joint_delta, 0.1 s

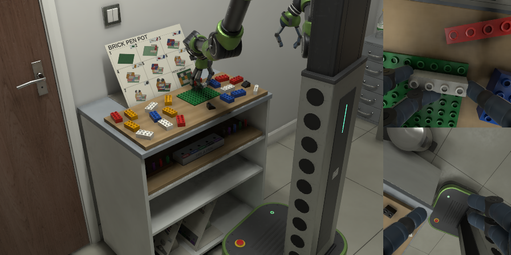R joints 55 -17 131 42 -105 109, 285 -396 205, 0 0 -100, -87 -50 0, 46, tips 0 -32 145, 12 31 147, -12 31 147. L joints -28 24 55 35 -66 101, 542 -83 43, 6 6 -100, -10 -99 -7, 40, tips 0 27 143, 12 -46 146, -12 -14 143. Torso joints 772. Base. Camera -683 1331 930, 58 -63 -51, -75 -66 -3

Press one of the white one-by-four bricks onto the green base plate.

R499501501500499502501t500500500i500501500m500501500 L502499500501494501486t500499500i500500501m500499500 B500500500
